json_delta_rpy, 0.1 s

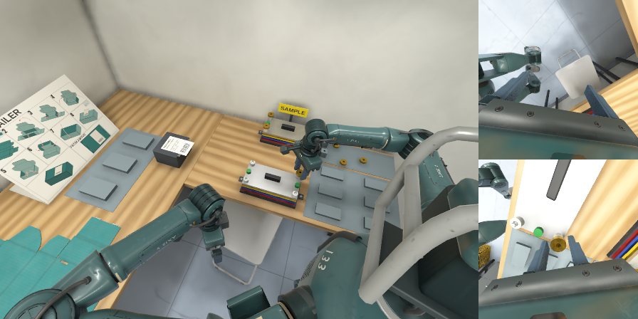R 452 -164 947, 0 0 -100, 100 -7 0, 38. L 320 221 998, 0 0 -100, 100 -10 0, 110. Base. Camera 66 263 1654, 58 -26 -77, -39 -92 2

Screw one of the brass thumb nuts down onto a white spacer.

{"right": {"position": {"x": 0.0, "y": 0.4, "z": -0.3}, "rotation": {"roll": 0.1, "pitch": -0.3, "yaw": 12.0}}}
